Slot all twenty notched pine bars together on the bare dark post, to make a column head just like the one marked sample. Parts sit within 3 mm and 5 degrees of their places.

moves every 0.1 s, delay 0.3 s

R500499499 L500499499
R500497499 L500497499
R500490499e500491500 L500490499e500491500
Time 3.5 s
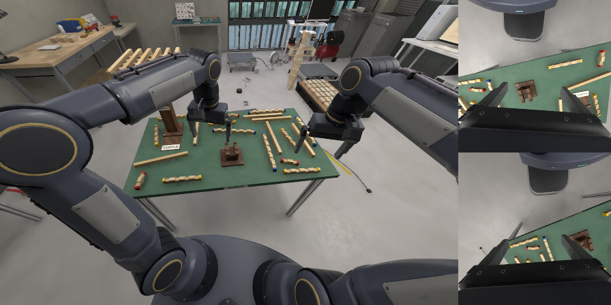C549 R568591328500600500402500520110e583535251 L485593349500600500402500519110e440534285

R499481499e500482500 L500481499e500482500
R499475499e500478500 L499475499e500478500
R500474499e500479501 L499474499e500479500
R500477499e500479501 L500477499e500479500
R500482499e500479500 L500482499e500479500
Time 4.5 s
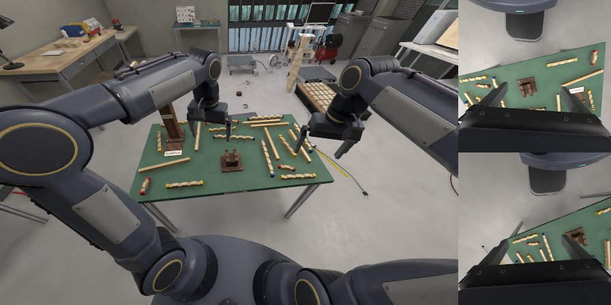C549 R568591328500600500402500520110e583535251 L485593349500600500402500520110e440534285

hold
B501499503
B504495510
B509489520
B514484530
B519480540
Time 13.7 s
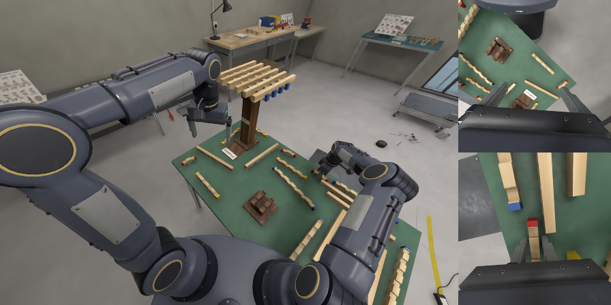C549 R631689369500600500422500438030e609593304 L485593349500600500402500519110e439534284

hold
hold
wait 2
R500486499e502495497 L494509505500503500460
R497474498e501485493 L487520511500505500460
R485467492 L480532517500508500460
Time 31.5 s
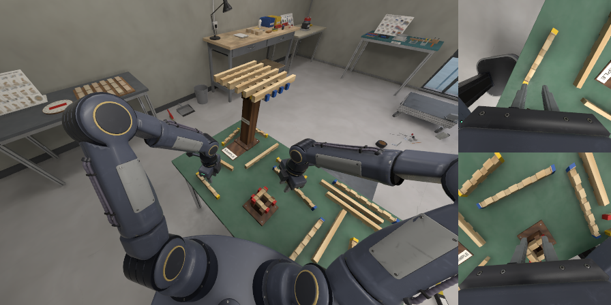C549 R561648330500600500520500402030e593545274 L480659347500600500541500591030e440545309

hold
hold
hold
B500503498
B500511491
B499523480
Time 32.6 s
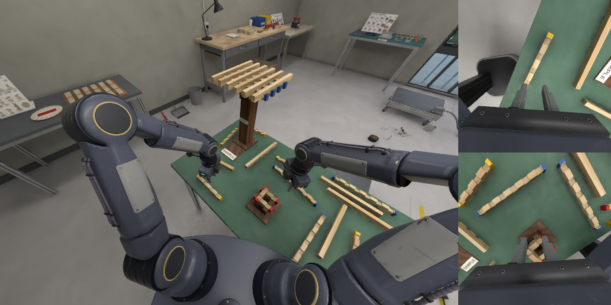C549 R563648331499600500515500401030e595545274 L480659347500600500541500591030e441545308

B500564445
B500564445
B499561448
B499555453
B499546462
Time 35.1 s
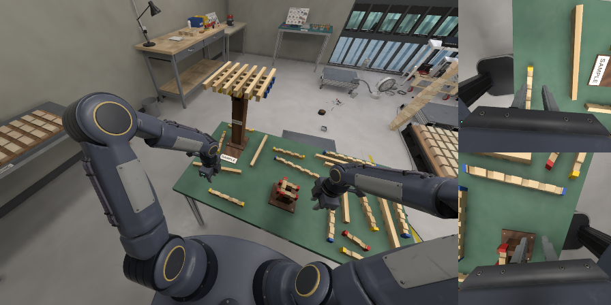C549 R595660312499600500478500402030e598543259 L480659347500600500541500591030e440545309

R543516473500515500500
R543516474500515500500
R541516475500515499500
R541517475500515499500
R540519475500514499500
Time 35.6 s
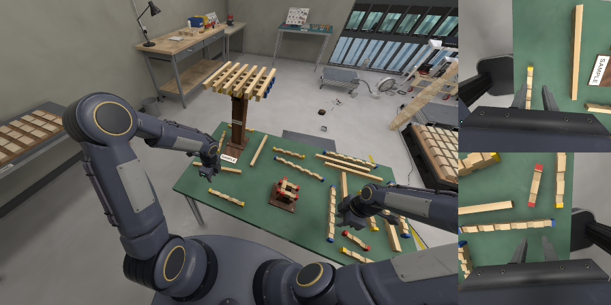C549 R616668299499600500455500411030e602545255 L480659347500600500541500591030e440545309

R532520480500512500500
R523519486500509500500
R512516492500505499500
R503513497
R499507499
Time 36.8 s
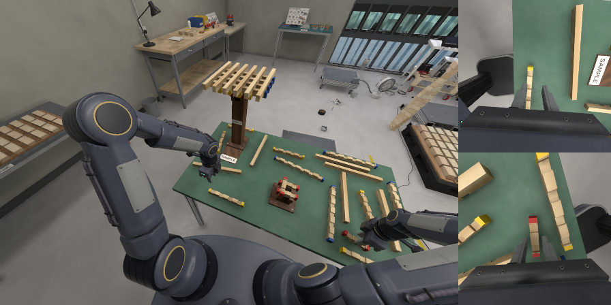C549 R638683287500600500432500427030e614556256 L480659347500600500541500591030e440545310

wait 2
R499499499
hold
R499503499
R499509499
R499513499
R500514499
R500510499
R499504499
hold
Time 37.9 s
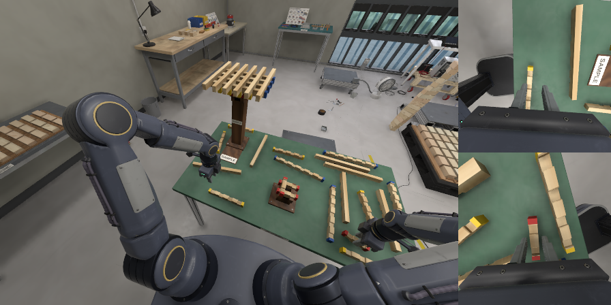C549 R638687286500600500432500427030e616558257 L480659347500600500541500591030e440545310

hold
R499499500500500500470
hold
hold
hold
hold
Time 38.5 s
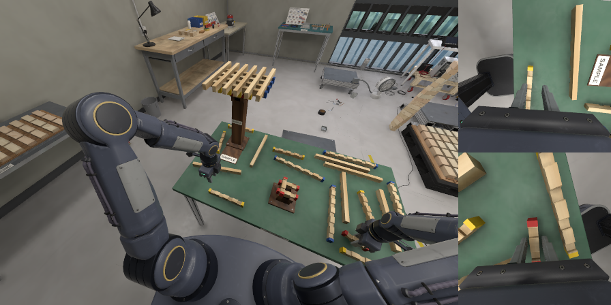C549 R638689286500600500432500427030e617560258 L480659347500600500541500591030e440545310

hold
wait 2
R499488499 L506506494
R498475500500501500500 L513513489
R492469505500506500500 L519520485
R484469512500512500500 L523526483
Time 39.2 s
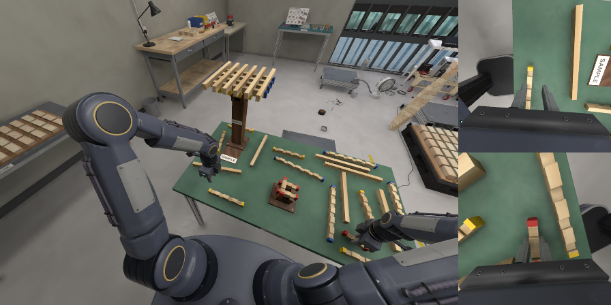C549 R638688286500600500432500427017e616559258 L481660347500600500541500591030e441545310

R476475519500516500500 L524529482
R471481522500517501500 L523530482
R469485523500517501500 L517527486
R469486523500518500500 L511523491
R469487523500518500500 L505517495
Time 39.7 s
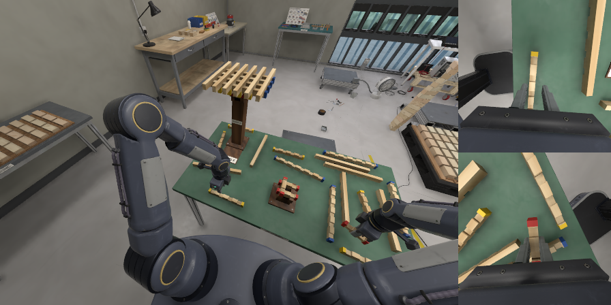C549 R628674294500600500418500443017e606549258 L493674338500600500541500591030e455550319

R468488524500518500500 L501512498
R468488524500517500500
R469488524500517500500
R468488524500518500500e491497509 L499499499
R468488524500518500500e491498510 L499500499
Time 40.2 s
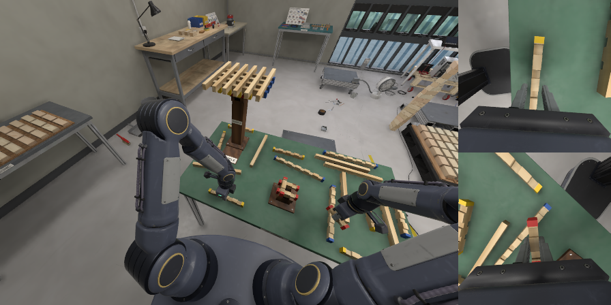C549 R612667307500600500404500473017e598545263 L496683336500600500541500591030e463554323

R468488524500518500500
R468488524500518501500
R469488524501518501500
R468488525501518500500
R468490524500517500500
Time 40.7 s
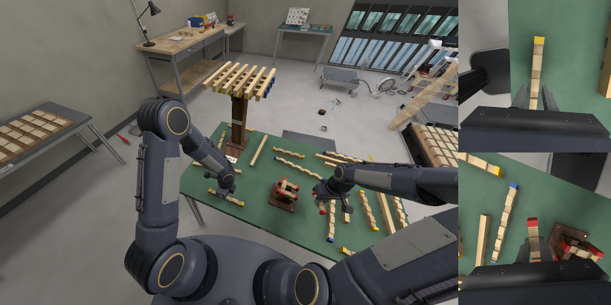C549 R597662319500600499400500503017e593543268 L496683336500600500541500591030e463554323

R469492523500517500500
R475500518500514500500
R482508513500509500500
R491512506
R497512501501501501500
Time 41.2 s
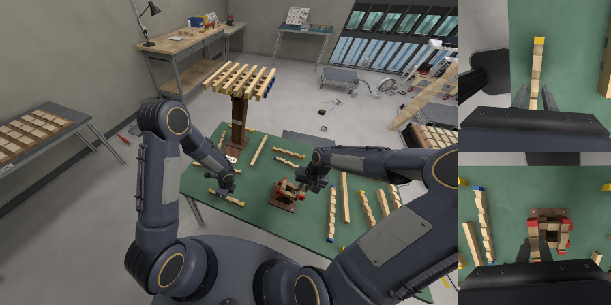C549 R581657332500600500406500535017e586543276 L496683336500600500541500591030e463554323

R500507499
R500502499500500500500
hold
hold
R500504499 L499506500
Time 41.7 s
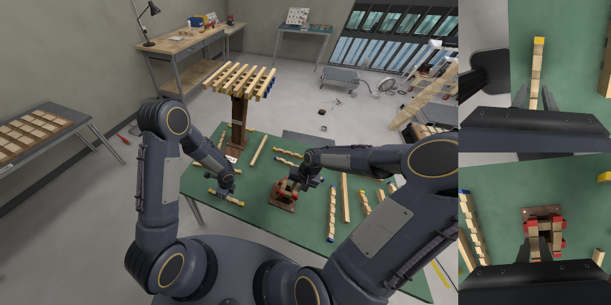C549 R577662335499600500408499540017e584545282 L496683336500600500541500591030e463554323

R500509499 L499513500
R500512500 L499515499
R500510499 L499513499
R500505499 L500507499
L500502499
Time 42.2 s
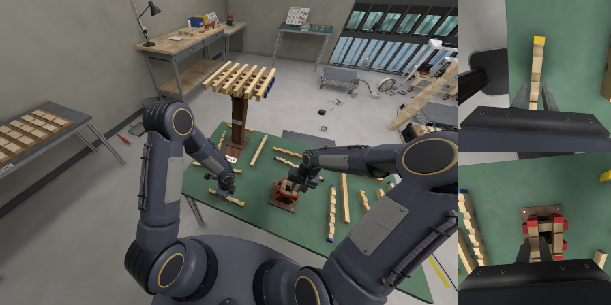C549 R577665335500600500408500540017e584546284 L496686336500600500541500591030e465556324

hold
R500499499500500500513 L499500499500500500470
hold
hold
hold
hold
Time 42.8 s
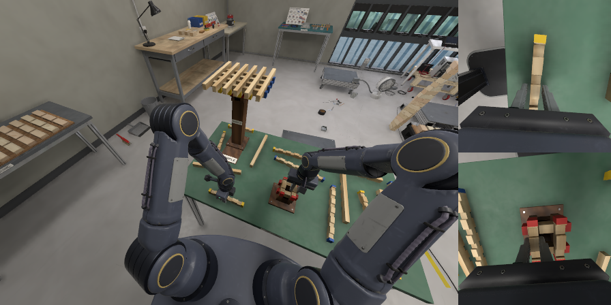C549 R578667335500600500408500540017e585548286 L496689336500600500541500591030e467558326

hold
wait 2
R499487499 L500487499
R501476497500502500500 L502475499
R509478488500508500500 L511467498
R518487479500515500500 L523465498
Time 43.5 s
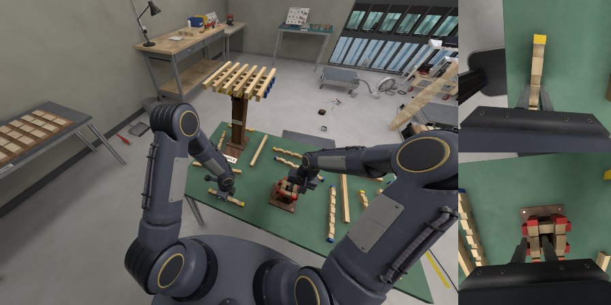C549 R578667335500600500408500540030e585548286 L496689336500600500541500591017e467558326

R525496473500519500500 L536466498
R525502472500519500500 L542473497
R526506472500519500500 L545477496
R525507471500518500500 L546479496
R525507471500518500500 L547479497
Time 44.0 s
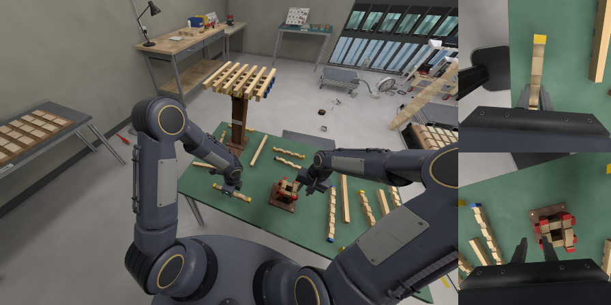C549 R584659328500600500417500556030e586542275 L505673335500600500541500591017e463551319

R524507472500518500500 L546480497500499500500
R525507472500519499500 L546481497
R525507472500519499500 L546482497
R525507471500519500500 L548482496
R524507472500518500500 L547484497
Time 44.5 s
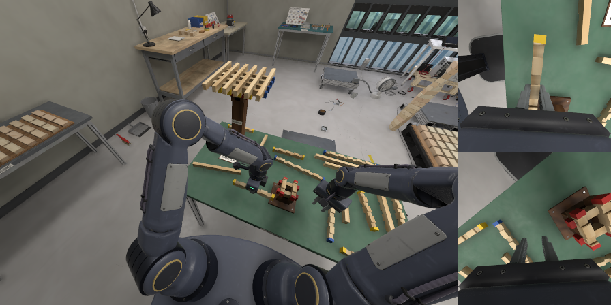C549 R598663313499600500442499581030e589541267 L530662334500600500541500591017e474551317

R524507472500518500500 L548488497
R524507472500518500500 L547493497
R524507472499518499500 L537503497
R525507472499519499500 L526510498
R524507472500519500500 L513513499
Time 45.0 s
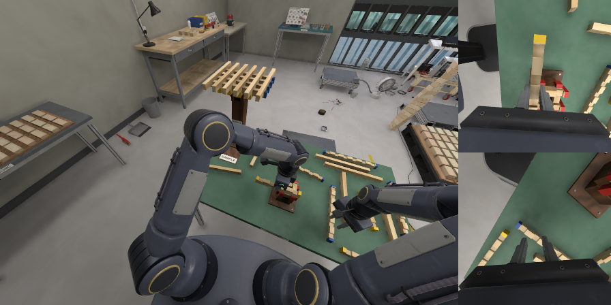C549 R612667298499600501474499596030e592541263 L557653333499600500540500592017e490557315

R524507471500519500500 L504512499
R524507471500518499500 L499507499
R524508472500518499500
R524509473500518500500
R523511474500518500500
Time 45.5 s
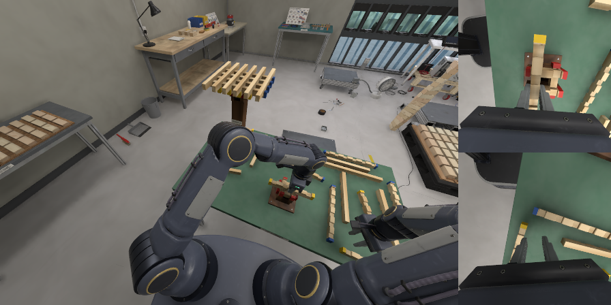C549 R627672281500600500512500599030e598544260 L569658332500600500540500591017e501565315

R518513478500516500500
R513514484500512499500
R507514491500507499500
R501512497
R499506499
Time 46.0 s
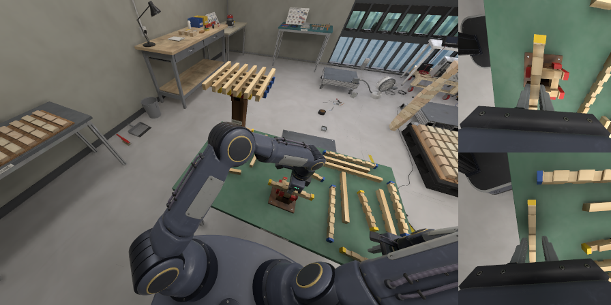C549 R638678269499600500540500592030e605548259 L569659332500600500540500592017e501565315

hold
R499499499
hold
hold
hold
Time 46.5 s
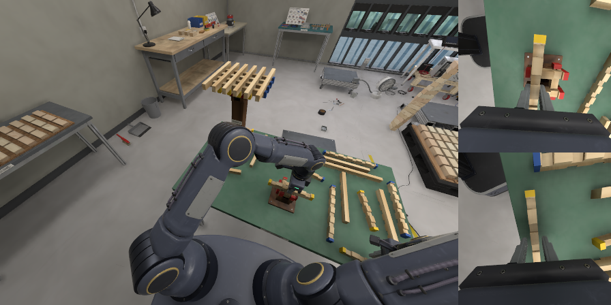C549 R640683267500600500546500589030e609552260 L569658332500600500540500592017e501565315

L498499500
hold
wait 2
R499506500 L498504499
R499512500 L498509500
R499515500 L499512500
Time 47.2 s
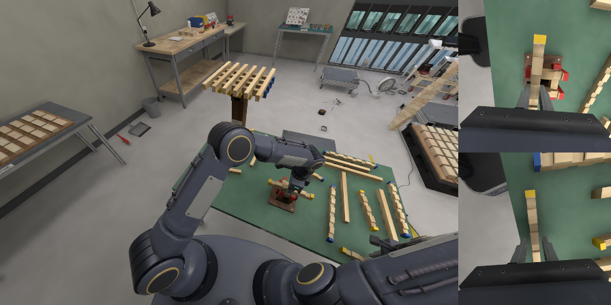C549 R640683267500600500546500589030e609552260 L569658332500600500540500592017e500565315

R499513500500500500500 L499510500500499499500
R499507499 L499505499
L498501499
hold
R499499499500500500470 L499499499500500500513
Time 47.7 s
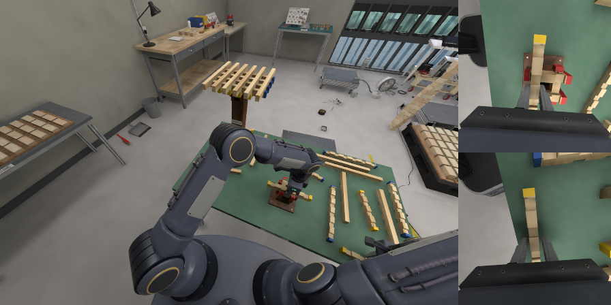C549 R640689267500600500546500589030e613557262 L568663332501600500539500592017e501567316

hold
hold
hold
hold
hold
hold
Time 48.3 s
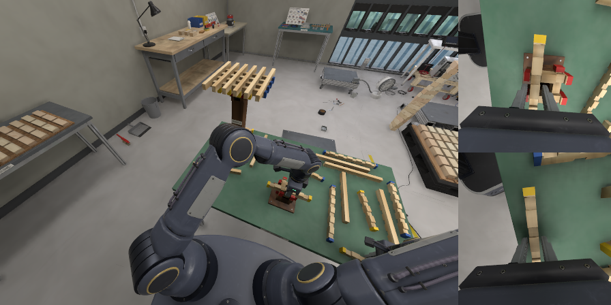C549 R640689267500600500546500589020e613557262 L569663332500600500539500592030e501567316

hold
R499486500 L498486500
R498473501 L496475502500498499500
R490464509 L487477514499492497500
R481462519500499500500 L477488527498485496500
R474464528 L471497537499482495500
R470469533e471480495 L470503538499481494500
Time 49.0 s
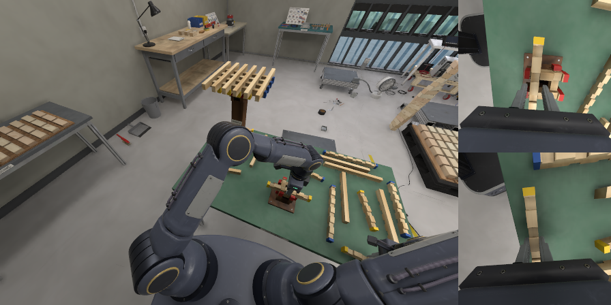C549 R640684267500600500546500589017e609553261 L568658333501600500538500592030e499564315

R469474535500499500500 L470506537499482494500
R468475535 L470507537500482494500
R467476535 L471507538500482494500
R466477537500499500500 L470507538501482494500
R466480537 L470507538501482494500
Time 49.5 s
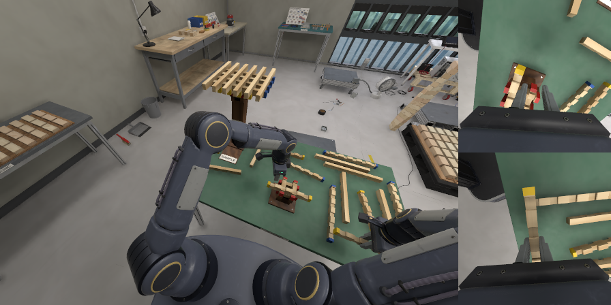C549 R625665284500600500544500590017e591539258 L553657353512599499505500600030e483561323

R466481538 L470507539501481494500
R465484539501499501500 L469507540502481495500
R463487540 L469507540503482495500
R464491539500499500500 L470507538503482494500
R464493539 L469508538503482495500
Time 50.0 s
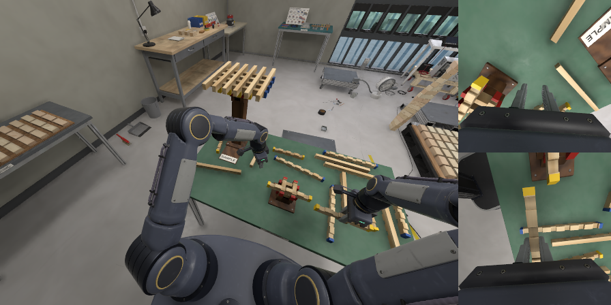C549 R609655302501600500543500590017e585536258 L539661372521598505474500597030e474562328

R463495541500499500500 L469508540503482495500
R463498541 L469507540504481495500
R464501540501499500500 L469507539504482495500
R465503538501499500500 L468507540504481496500
R473510529 L469507539505482496500
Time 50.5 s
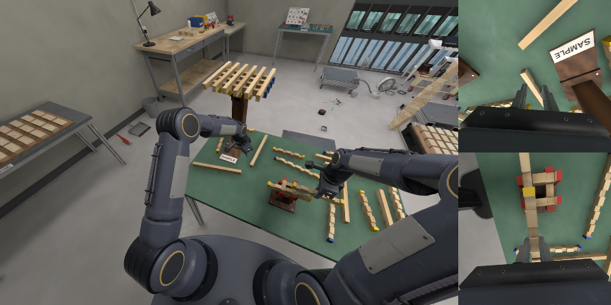C549 R590650325500600499542500591017e579537269 L523666394526595518443500582030e465567332

R481516520 L468507540505482497500
R491517510 L468507540505481497500
R497513503 L468507539506481497500
R500507499 L468508539506481497500
L469510537506482498500
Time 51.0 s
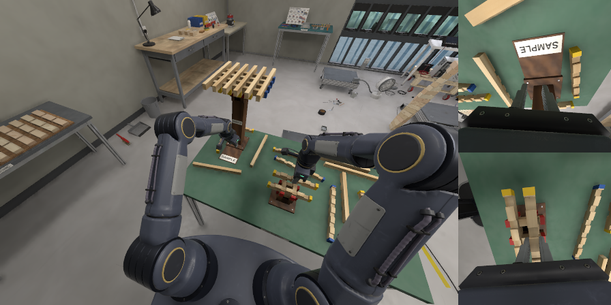C549 R574656343501600500540500591017e571543286 L504670418524590536417500555030e462575338

R500499498500499500500 L474513530505485499500
L481514522504488499500
L490514511
L496513504501498500500
L499507500
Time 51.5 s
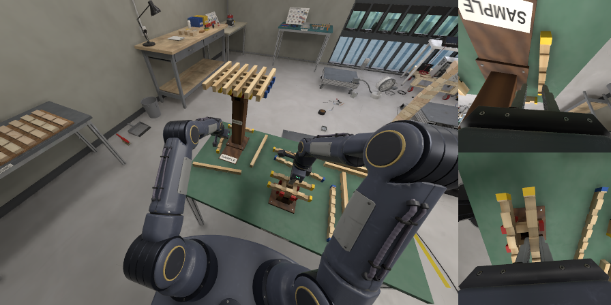C549 R574658343500600500540500592017e571544287 L490676436514586549404500528030e463585342

hold
L500499498
hold
hold
hold
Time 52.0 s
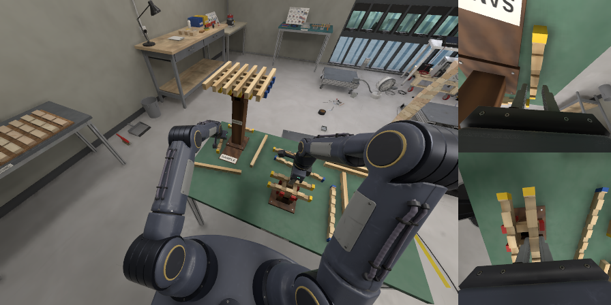C549 R574658343500600500540500592017e571544287 L487681439512585551403500522030e463590344

L501499499
R501500499
hold
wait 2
R500504499 L500508499
R500509499500501501500 L500516499501499500500
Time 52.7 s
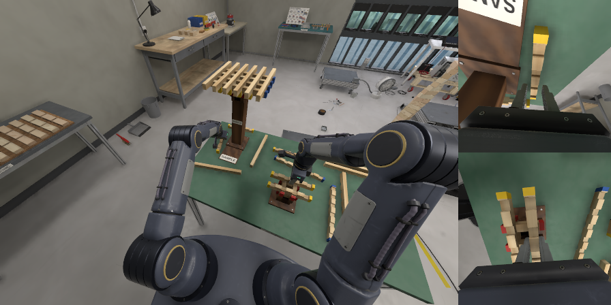C549 R574659343500600500540500592017e571544287 L487681439512585551403500523030e464590344

R500511499 L500518499
R501510499501500500500 L500512499
R500506499 L500507498
hold
hold
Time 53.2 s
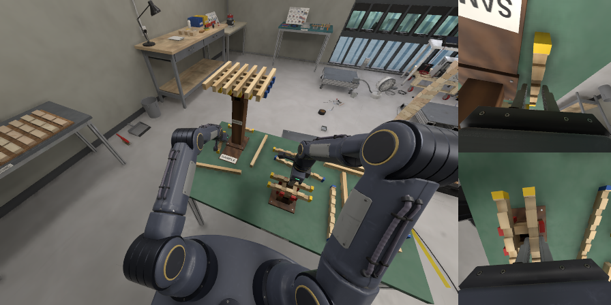C549 R574662343499600500541500591017e571545289 L487687439512585552402500522030e465594344

R500499499500500500513 L500499499500500500470
hold
hold
hold
hold
hold
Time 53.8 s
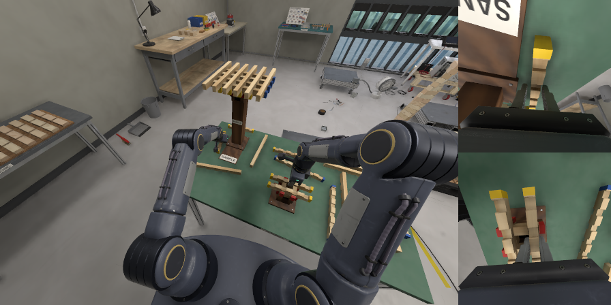C549 R574663343500600500540500591024e571546290 L488689439512584552402500522029e465595345

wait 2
R500487499 L500486499
R502475498500498500500 L499473497
R513473496500492500500 L496465484500501500500
R525480493500485500500 L493468468500502500500
R533488491500482500500 L497475456500502500500
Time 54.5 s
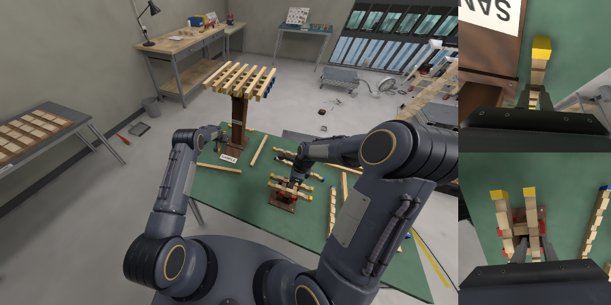C549 R575660343500600500540500592030e571544287 L488685439512584552402500522017e464591343

R536495490500482500500 L504485450499502500500
R538500491500481500500 L516488450500502500500
R538503490500481500500 L526488452500502500500
R537505490500482500500 L533487456499502501500
R537506490500482500500 L536487458499503501500
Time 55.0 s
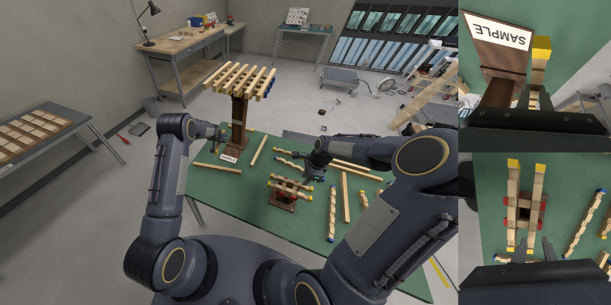C549 R588653340500600500516500599030e579542281 L487673422513584552403500524017e463571335

R536507491500481499500 L537487460500503500500
R536508491500481499500 L538487461
R535509490500482500500 L539487462500502500500
R535509490501482500500 L540488463
R535510490501481500500 L540488462500503500500
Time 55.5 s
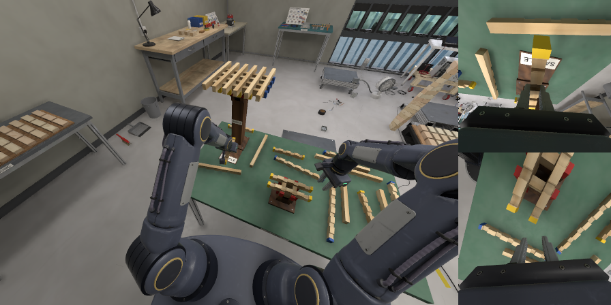C549 R608656335500600500481500598030e589545279 L503666399515584551404500529017e477557321

R535510491500481500500 L539488462
R535511491500481499500 L539487462499502500500
R535511491500481499500 L540487463499503500500
R535510491500481499500e522516497 L539487463500503500500
R534511491500482500500 L539488463500502500500
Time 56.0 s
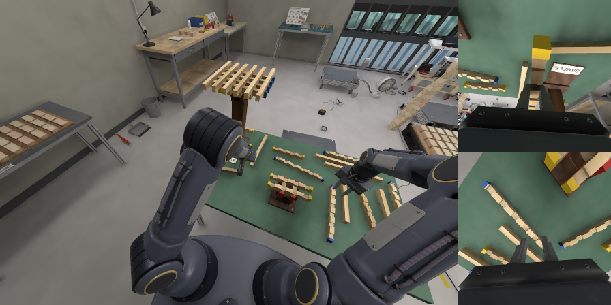C549 R627661330499600500449500586030e599551278 L525660379517584551405500532017e494550303

R534511490500482500500 L539487463500502500500
R534511491500481499500 L539487463500503500500
R535511491501481499500 L540488462
R535513490501481500500 L539491463500502500500
R534514491500482500500 L532498469500502500500
